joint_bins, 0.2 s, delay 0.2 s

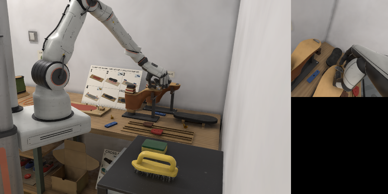R joints -9 24 106 -75 44 105, 721 -8 204, 21 2 -98, 56 -82 10, 16, tips 25 39 154, 24 91 157, 9 62 105, -14 59 91, -31 57 82. Torso joints 579. Base. Camera -328 -963 577, 67 69 -29, 72 -69 5

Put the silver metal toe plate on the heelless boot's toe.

128 130 119 143 138 106 27 128 129 127 128 128 128 128 128 128 128 127 129 128 127 129 128 128 128 128
